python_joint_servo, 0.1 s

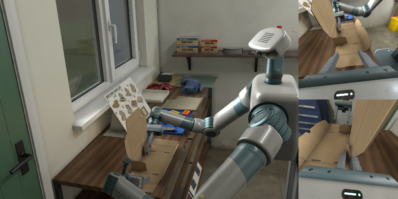R joints 36 20 -19 83 87 -87 118, 652 -80 18, 1 87 -48, 100 -3 -3, 17. L joints 50 55 -59 93 125 -62 105, 588 196 48, -1 -87 -50, -100 1 0, 80. Torso joints 645. Base. Camera 164 1217 821, 31 -89 -34, -95 -31 -6
right.servo_j([0.625, 0.357, -0.329, 1.441, 1.510, -1.512, 2.063])
right.gripper.move(0.017)
left.servo_j([0.876, 0.955, -1.027, 1.619, 2.182, -1.076, 1.835])
left.gripper.move(0.080)
torso.move(0.645)
base.move(0.000, 0.000, 0.000)

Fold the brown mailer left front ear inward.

right.servo_j([0.619, 0.357, -0.346, 1.437, 1.479, -1.508, 2.061])
right.gripper.move(0.016)
left.servo_j([0.773, 1.087, -1.009, 1.827, 2.192, -0.986, 1.849])
torso.move(0.644)
